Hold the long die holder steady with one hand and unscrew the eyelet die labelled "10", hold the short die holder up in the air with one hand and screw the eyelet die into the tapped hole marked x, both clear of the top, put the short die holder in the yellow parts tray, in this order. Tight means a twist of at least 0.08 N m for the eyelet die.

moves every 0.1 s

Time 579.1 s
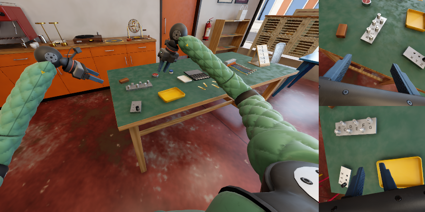C540 R500570422465593511583525549032e618585369 L414573406556568547557508419084e339610287

R458516519494511491500e463471525 L518521528497509501500
R459516519494511491500e459476523 L518522527497509501500
R459516518495511491500e455477522 L518521527497509500500
R458516518495511490500e451477521 L519520527497509500500
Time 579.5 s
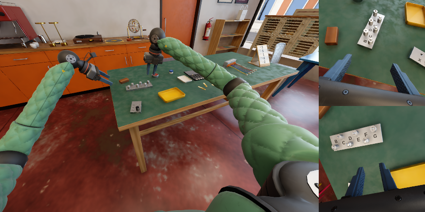C540 R482578431481598506593516533032e602574378 L422583418562570535545504411084e348610298

R458516519496511490500e450474519 L518520526498508500500
R459516518496511491500e446477517 L517519525498508500500
R464513516497510492500e451478513 L514516521498507500500
R469511513497509493500e455479510 L512513517498505500500
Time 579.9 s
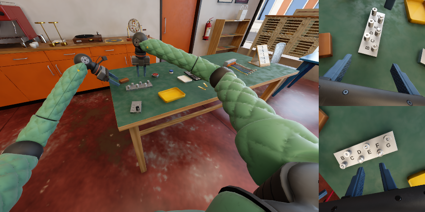C540 R466585438495600502598505517032e582562385 L429591428565571525535501406084e357610307

R477507510498507494500e461487507 L509509512499504500500
R484505506499505496500e470498504 L506505508500503501500
R492502503e482502502 L504502504
R497499501 L502499501500500500500
